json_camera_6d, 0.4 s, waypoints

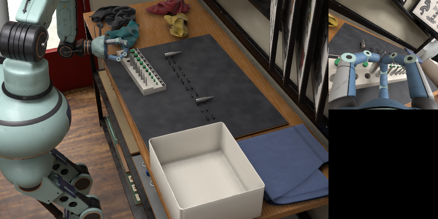R -147 -256 2001, 100 0 0, 0 61 -80, 4, tips 0 -17 133, 5 3 132, -5 4 132. Base. Camera 1151, -3 -78 -62
{"arm": {"position": [-0.147, -0.256, 2.001], "rotation": [0.004, -0.795, -0.606, 0.003, 0.606, -0.795], "gripper": 0.004, "thumb": [0.000, -0.017, 0.133], "index": [0.005, 0.003, 0.132], "middle": [-0.005, 0.004, 0.132]}, "base": [0.000, 0.000, 0.000]}

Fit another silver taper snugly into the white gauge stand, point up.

{"arm": {"position": [-0.148, -0.250, 2.007], "rotation": [0.030, -0.791, -0.611, 0.003, 0.612, -0.791], "gripper": 0.004, "thumb": [0.000, -0.002, 0.122], "index": [-0.014, -0.008, 0.113], "middle": [0.013, -0.007, 0.114]}, "base": [0.000, 0.000, 0.000]}
